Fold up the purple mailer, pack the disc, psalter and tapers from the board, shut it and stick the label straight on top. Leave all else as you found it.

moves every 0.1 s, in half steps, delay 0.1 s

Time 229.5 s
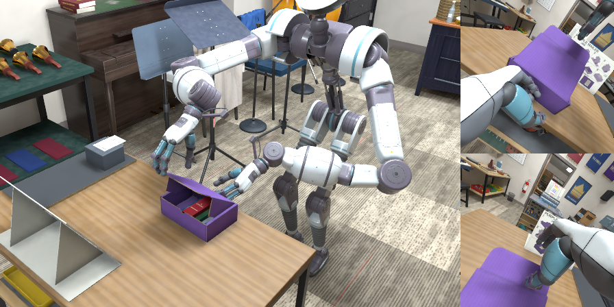C531 R463699551486597481433477429090t521503653i530613655m506613654e462672692 L493748595413547514509487599041t521473653i530412655m506411655e654731591

R501528498 L486500489
hold
hold
hold
hold
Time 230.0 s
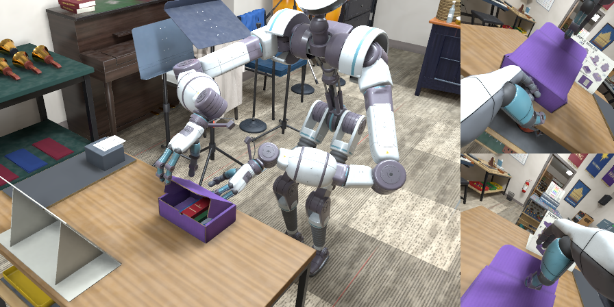C531 R464703549483597482434475429090t521503653i530613655m506613654e464674689 L489748594413547514509487599041t521473653i530412654m506411655e651731591

hold
R514516515500496500500 L496500502
R526530529500494500500 L494498505500498500500
R526534529 L492498507500496500500
R516524519 L492500504500496500500
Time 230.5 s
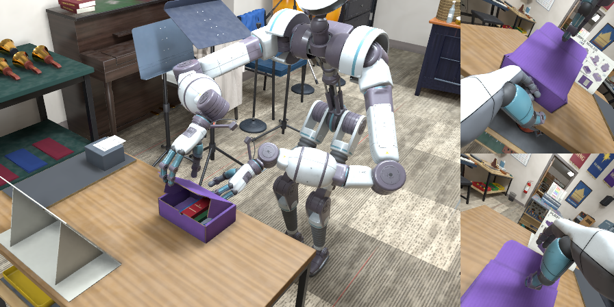C531 R467706551484597482436475428090t521503653i530613655m506613654e463676692 L489748594413547514509487599041t521473653i530412654m506411655e650731591

R508524509501500498500
R503526502504500498500 L498500499500498500500
R500528497506500495500 L500500500
R496528492510500490500e506496485
R490530490516500485500
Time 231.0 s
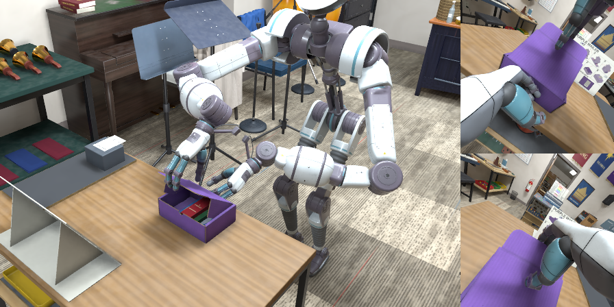C531 R470713554485598484436478427091t521503653i530613655m506614654e463680693 L488748594412547511506487599041t521473653i530412654m506411655e648733592

R490528490521500481500
R494528491527500477500
R498526493528500476500
R502528501528500476500
R507530510527500477500
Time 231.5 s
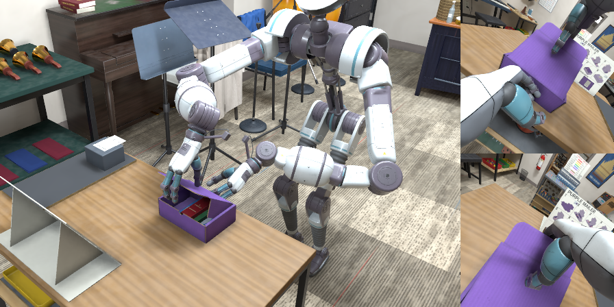C531 R469721552503600504434505425090t521503653i530613655m506614654e468678685 L488748594412547511506487599041t521473653i530412654m506411655e648733592

R516526519520500483500
R522522524513500490500e502504501
R526520529e490508517
R523518529 Li500496501
R518520523499498502500 Li501493501
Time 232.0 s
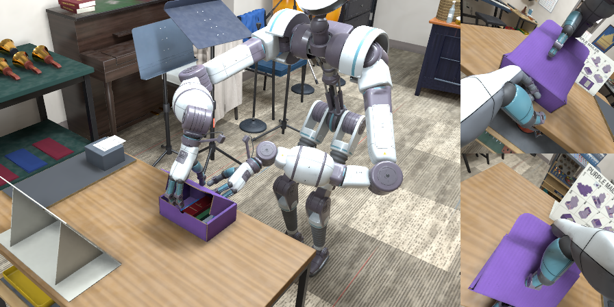C531 R473725557517597519436525428091t521503653i530613655m506614654e470677681 L489748595412547511506487599038t521473653i529417654m506412654e649733592

Li501489502
Li502487502
Li502485502
R502518504 Li503483502
R495516496499500502500 Li503482502
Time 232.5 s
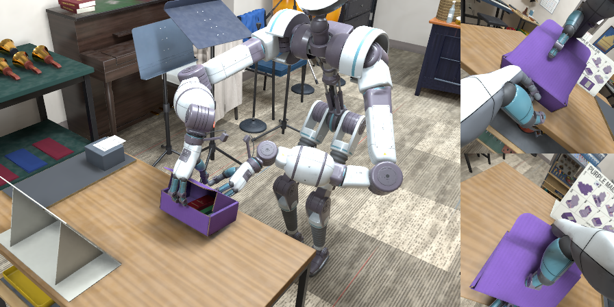C531 R475726559517597519436525427091t521503653i530613655m506614654e469678683 L489748595412547510505487599036t521473653i529420653m506412654e649734593

R487514488 Li503481502
R483512483 Li503482502
R483508480 Li503484501
R481498479492500507500i500499500 Li502486500
R478486476486500512500
